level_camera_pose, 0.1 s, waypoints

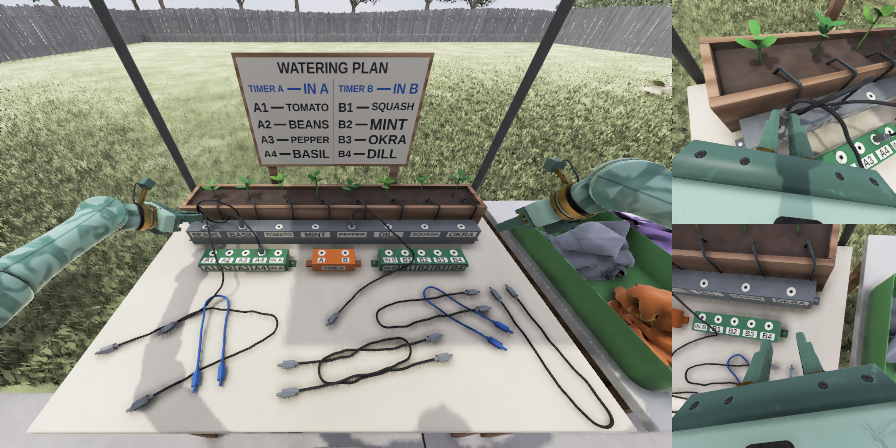R 426 377 402, -16 87 48, 94 -2 34, 34. L -432 454 521, 39 60 70, 87 1 -50, 14. Base. Head 0 43. Camera 574, 0 68 73, 100 0 0
R607594351484587548594498534034 L392613380539560570587501450014 B500500500 E500500

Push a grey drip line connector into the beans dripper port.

R607594350 L392616380541557571587500450000 E498500
